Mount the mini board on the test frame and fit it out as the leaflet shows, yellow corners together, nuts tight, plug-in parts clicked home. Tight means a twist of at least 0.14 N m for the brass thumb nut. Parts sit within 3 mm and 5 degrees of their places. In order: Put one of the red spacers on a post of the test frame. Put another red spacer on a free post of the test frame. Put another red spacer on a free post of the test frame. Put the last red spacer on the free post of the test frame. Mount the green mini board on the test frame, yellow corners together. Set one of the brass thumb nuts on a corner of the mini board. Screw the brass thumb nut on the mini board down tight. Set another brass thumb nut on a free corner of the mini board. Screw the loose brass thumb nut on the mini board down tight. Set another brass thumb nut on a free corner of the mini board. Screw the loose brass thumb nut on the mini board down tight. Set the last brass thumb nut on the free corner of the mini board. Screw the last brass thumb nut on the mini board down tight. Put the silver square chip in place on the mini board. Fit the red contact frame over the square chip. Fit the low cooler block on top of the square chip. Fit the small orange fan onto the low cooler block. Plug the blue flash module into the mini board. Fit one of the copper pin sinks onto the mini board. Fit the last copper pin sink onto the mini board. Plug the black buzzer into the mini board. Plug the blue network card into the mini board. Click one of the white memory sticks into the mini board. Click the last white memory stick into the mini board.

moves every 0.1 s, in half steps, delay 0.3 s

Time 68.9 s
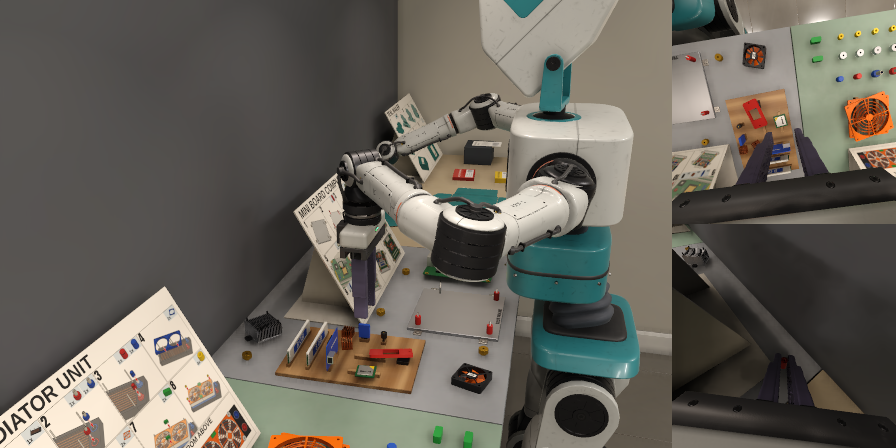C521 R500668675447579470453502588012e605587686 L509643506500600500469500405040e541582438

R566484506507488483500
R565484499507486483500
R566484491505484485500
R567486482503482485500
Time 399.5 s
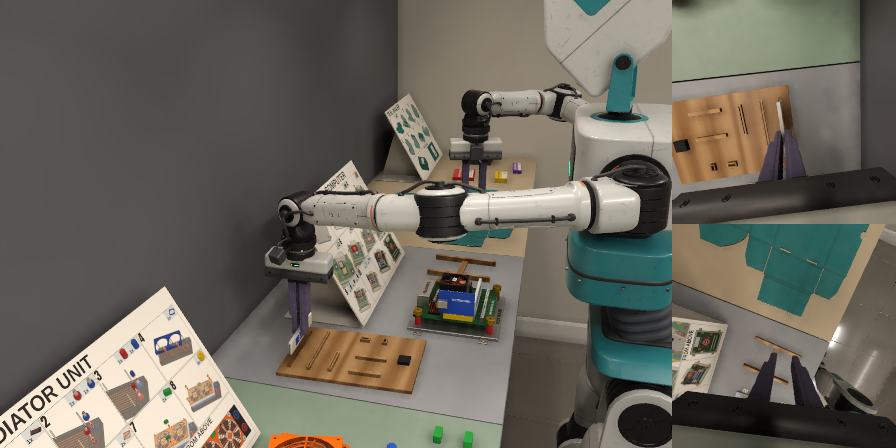C521 R587643645500600500600500491026e652584680 L479667535496600501404496528005e541589489

L600472509
L600474511e509478458
L598474516e509474468
L598476518499500496500e507478481
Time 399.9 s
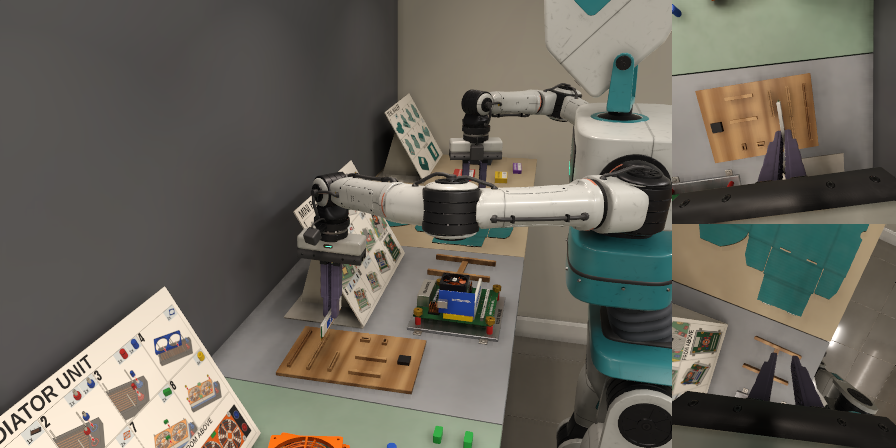C521 R587643645500600500600500491026e652584680 L499660536496600501404496529005e542583474

L599478523e503484495
L597478527e501486502
L597480530e499486511
L595482534e497486521
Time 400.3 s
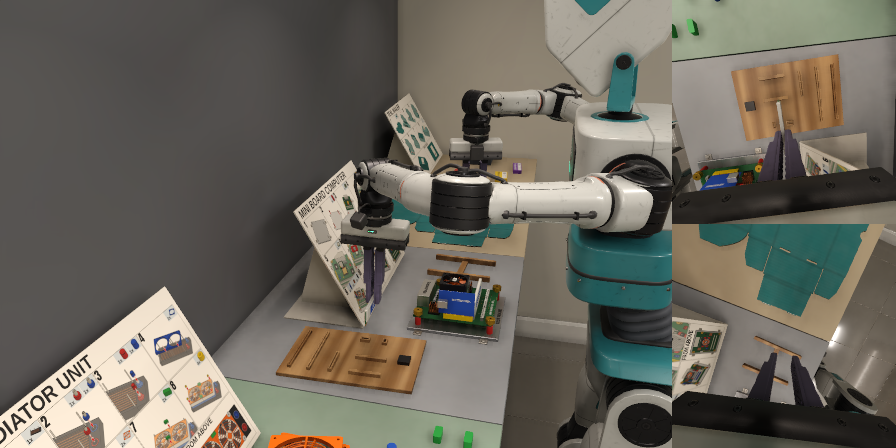C521 R587643645500600500600500491026e652584680 L520654540497600500404497529005e544578469

L595486537e496482532
L594488538
L592490539497502497500
L593494541
